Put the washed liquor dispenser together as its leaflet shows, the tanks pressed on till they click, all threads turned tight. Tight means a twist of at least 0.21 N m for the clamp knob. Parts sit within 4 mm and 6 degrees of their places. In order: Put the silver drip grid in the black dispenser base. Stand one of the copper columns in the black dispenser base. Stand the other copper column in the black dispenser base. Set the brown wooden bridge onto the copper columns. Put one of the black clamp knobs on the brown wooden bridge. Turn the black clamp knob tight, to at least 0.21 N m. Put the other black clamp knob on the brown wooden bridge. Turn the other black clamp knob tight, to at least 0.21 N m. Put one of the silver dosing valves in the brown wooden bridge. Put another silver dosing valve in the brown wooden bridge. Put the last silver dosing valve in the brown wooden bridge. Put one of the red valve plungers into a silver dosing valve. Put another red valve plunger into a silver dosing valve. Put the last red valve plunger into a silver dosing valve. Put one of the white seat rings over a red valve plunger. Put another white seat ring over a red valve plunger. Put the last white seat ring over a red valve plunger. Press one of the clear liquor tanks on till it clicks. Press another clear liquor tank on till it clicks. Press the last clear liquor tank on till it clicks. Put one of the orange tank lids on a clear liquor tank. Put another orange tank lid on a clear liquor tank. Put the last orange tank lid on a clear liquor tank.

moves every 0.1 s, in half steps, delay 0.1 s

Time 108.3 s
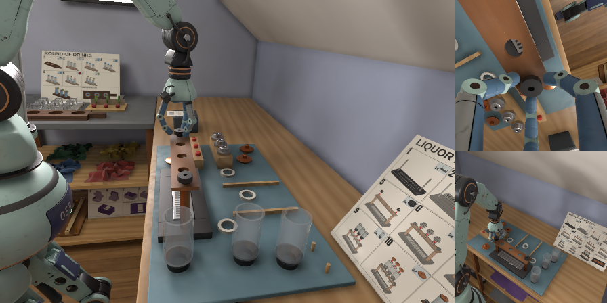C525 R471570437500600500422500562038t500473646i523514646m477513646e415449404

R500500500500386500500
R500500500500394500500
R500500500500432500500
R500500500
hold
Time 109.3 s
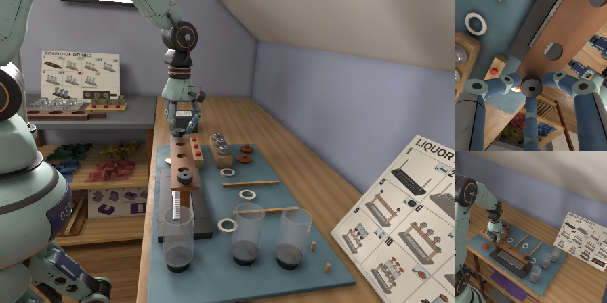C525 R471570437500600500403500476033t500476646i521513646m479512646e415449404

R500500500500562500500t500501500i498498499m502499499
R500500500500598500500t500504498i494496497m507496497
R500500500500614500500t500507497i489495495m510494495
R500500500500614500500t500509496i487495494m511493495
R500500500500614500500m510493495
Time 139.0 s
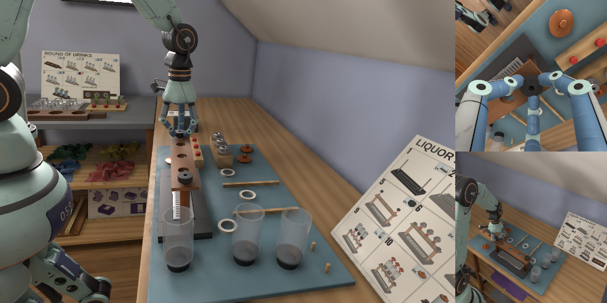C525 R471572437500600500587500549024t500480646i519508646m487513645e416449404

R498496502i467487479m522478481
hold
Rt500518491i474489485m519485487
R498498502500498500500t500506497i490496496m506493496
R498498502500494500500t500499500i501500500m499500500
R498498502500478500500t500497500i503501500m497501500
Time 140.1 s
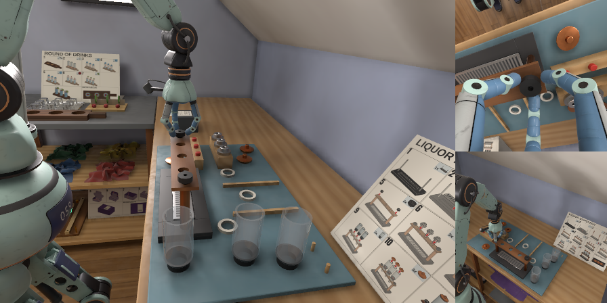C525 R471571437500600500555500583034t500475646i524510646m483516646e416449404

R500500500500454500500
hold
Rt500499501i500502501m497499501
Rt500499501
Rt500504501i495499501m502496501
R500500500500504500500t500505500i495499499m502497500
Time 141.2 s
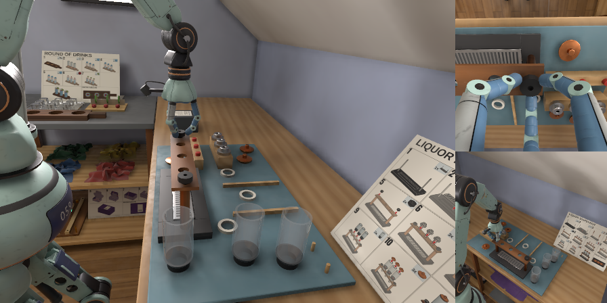C525 R471571437500600500535500594029t500477647i518511647m480512647e416449404

R500502500500532500500
R500500500500546500500t500518491i479489487m521487487
R500500500500550500500t500519490i477489485m521485486
R500500500500548500500t500517492i478492487m518484488
R500498500500544500500t500519490i474493485m520481485
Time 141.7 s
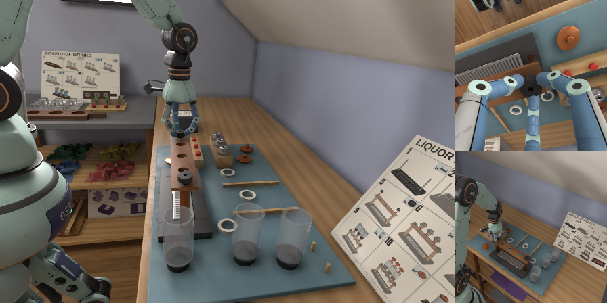C525 R470571437500600500565500576024t500480645i519505645m485514645e416449404

R500498500500538500500t500521489i471493483m521478483
R500498500500522500500t500523487i467493480m523475480
R500498500500508500500i467495479m521473480
Ri466496479m520472480
Ri466497480m520471480
Rt500517492i473495485m519478485
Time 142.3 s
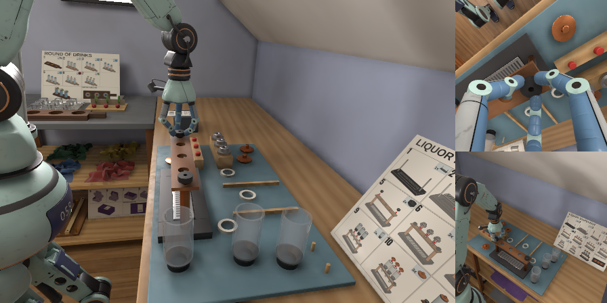C525 R470571437500600500580500560023t500481645i519503644m487516645e416449404

R500498500500500500500t500506498i491499497m506492497
R500498500500496500500t500499500i501500500m499500500
R500498500t500497500i502502500m497501500
R500494500t500495500i504503500m496502500
R500480500500504500500t500482500i515513500m482506500
R502464502500506500500i515516501m481504501
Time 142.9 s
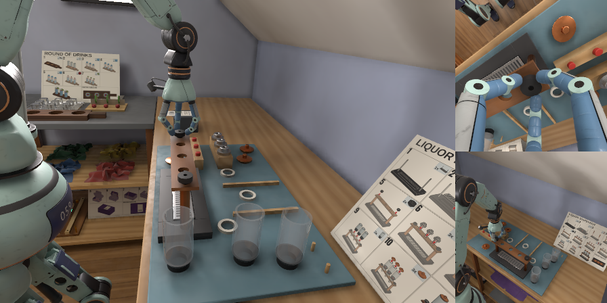C525 R470570437500600500579500562031t500476646i523505645m484518645e415449404

R518460514500508500500i510512501m485502501
R538466530500510500500t500496501i503506501m493499501
R564486551500516500500i500502501
R584510565500522500500
R590530571500526500500
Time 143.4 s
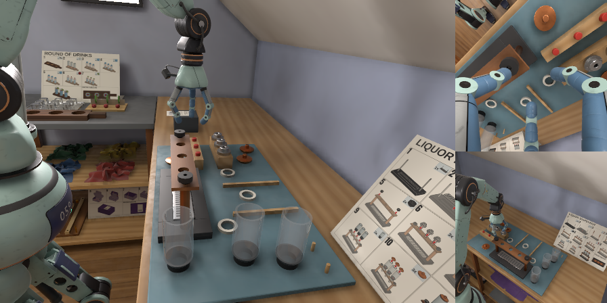C525 R481563445500600500585500552062t500461647i534519647m466520647e418450406

R588540569500528498500
R581556563502522498500
R573570556502514498500
R553574539
R529568523502502498500
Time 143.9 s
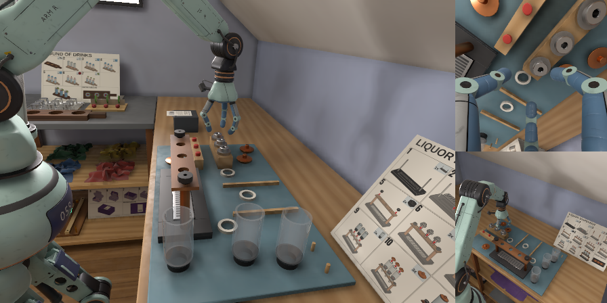C525 R502577462499600499594501535062t500461647i534519647m466520647e438468421

R511554509
R502536502
R500518500
hold
hold
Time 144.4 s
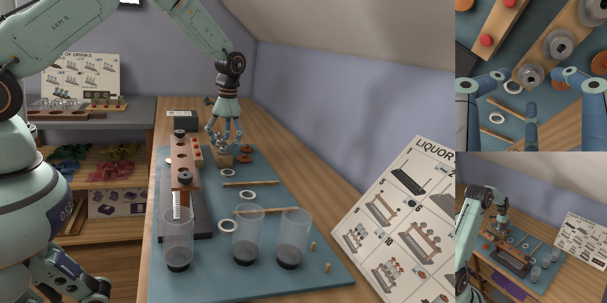C525 R505588464500600500594500535062t500461647i534519647m466520647e444476425

hold
R500512498t500513500i489494500m510494500
R500524498
R500526500t500513500i489494500m510494500
R500522500t500513500i488494500m511493500
Rt500511500i489494500m511494500
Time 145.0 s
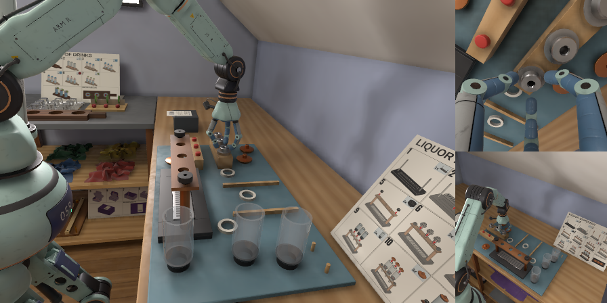C525 R505591464500600500594500535040t500473647i525514647m475515647e446477426

R500504500t500506500i494497500m509494500
Rt500503499i497498499m502499499
Rt500508496i491495495m508496495
R500498500t500513494i485491492m514492492
R500480500t500515492i482489489m518490490
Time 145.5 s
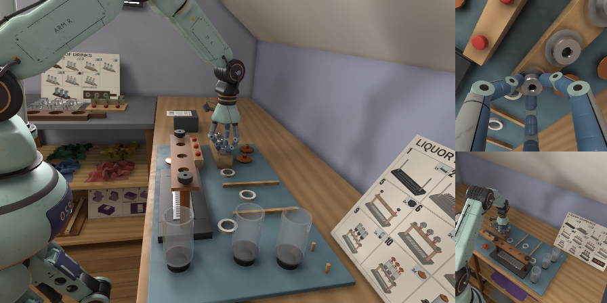C525 R505593464500600500594500535026t500481647i519511647m481511647e446478426

R500460500t500514493
R500440498m517491491
R497426492i483489490
R488422467
R479426438
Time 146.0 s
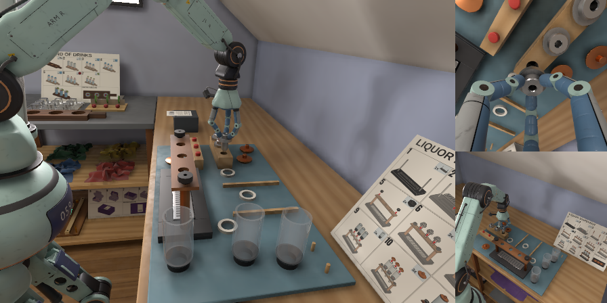C525 R504579462501600500594499535024t500482646i518511647m482511646e442472423

R472436413
R467448397
R466458391
R463460387
R463462385
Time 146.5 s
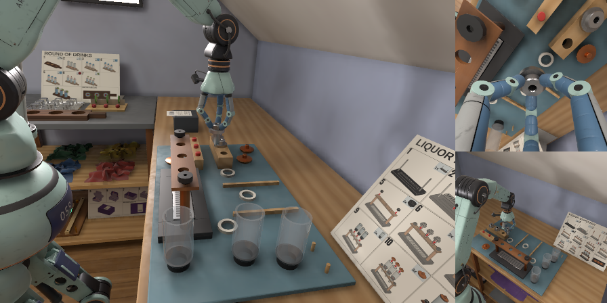C525 R496564437501600501594499535024t500482646i518511647m482511646e429457408

R463464385
R463464385
R461464386
R461470386
R463478387
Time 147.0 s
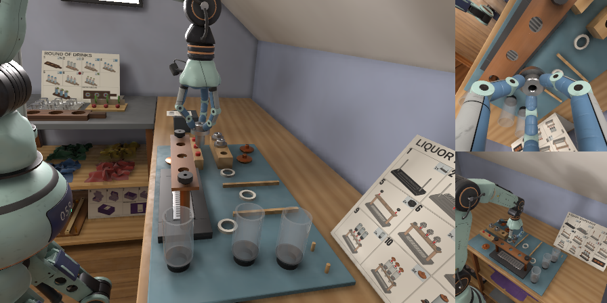C525 R486554406501600501594499535024t500482646i518511647m482511646e413447395

R469496403
R478516428
R489528459
R496528484
R500518496
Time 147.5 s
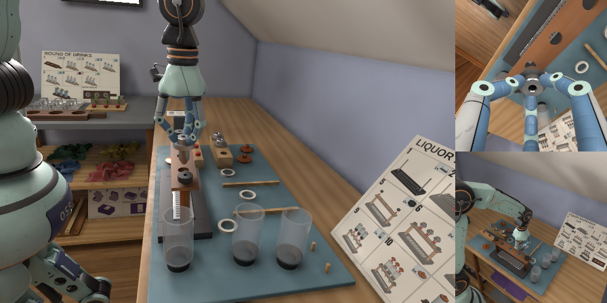C525 R480556387500600500594499535024t500482646i518511647m482511646e406445391

hold
hold
hold
R500512500
R500524500
R500534500
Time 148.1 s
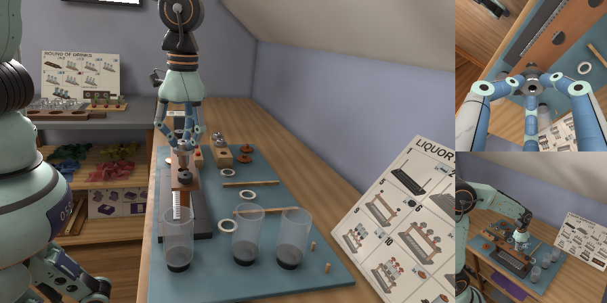C525 R479559387500600500594500535024t500482646i518511647m482511646e408445391

R500538498
R498536498
R498528500
R500520500
R500512500
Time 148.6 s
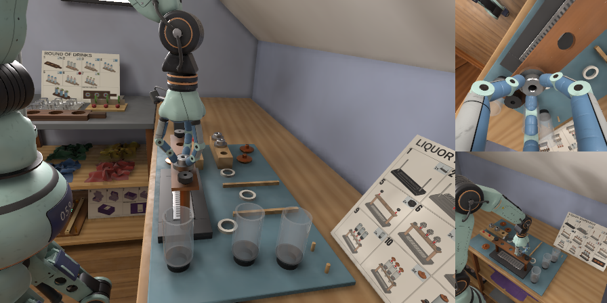C525 R479568386500600500594500535024t500482646i518511647m482511646e414447391

hold
Rt500513494i483488490m517492491
hold
hold
R500500500500496500500t500510496i486491493m513493494
